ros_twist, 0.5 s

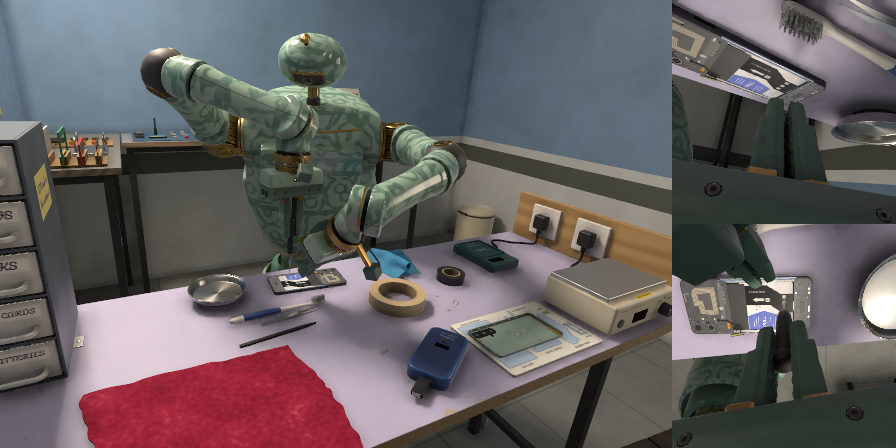R 534 -49 133, 1 -1 -100, 49 -87 1, 11. L 561 -16 61, -49 -44 -75, 66 -75 2, 3. Base. Camera 1282 -34 419, -94 9 -34, 8 100 5

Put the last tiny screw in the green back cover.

right_twist: {linear: {x: 0.000, y: 0.000, z: 0.000}, angular: {x: 0.00, y: 0.00, z: 0.00}}
right_gripper: {position: 0.000}
left_twist: {linear: {x: 0.071, y: 0.220, z: 0.014}, angular: {x: 0.30, y: -0.34, z: 0.01}}
left_gripper: {position: 0.006}
cmd_vel: {linear: {x: 0.000, y: 0.000}, angular: {z: 0.000}}
